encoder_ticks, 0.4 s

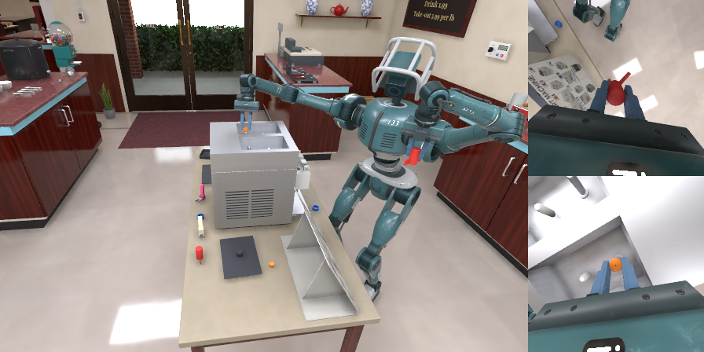R joints 105 57 -83 63 100 -97 -35, 555 -418 400, 21 22 -95, 71 -71 0, 20. L joints 145 49 -118 86 134 -115 -124, 384 291 512, -20 -7 -98, -31 95 0, 27. Torso joints 364. Base. Camera 1332 665 944, -55 -66 -52, -78 62 3
3247,2691,1100,2766,3183,943,1645,20,3698,2601,704,3029,3576,739,637,27,364,0,0,2048

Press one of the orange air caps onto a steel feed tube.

3232,2699,1101,2779,3182,957,1647,0,3698,2601,704,3028,3576,739,637,0,364,0,0,2048
